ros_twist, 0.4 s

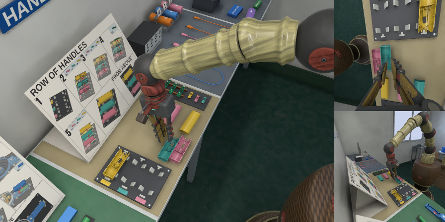R 636 -124 53, -20 6 -98, 94 -25 -21, 16. Camera 536 403 864, 11 -61 -79, -98 -21 2

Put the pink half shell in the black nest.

twist: {linear: {x: -0.001, y: -0.001, z: -0.010}, angular: {x: -0.01, y: -0.01, z: -0.01}}
gripper: {position: 0.016}
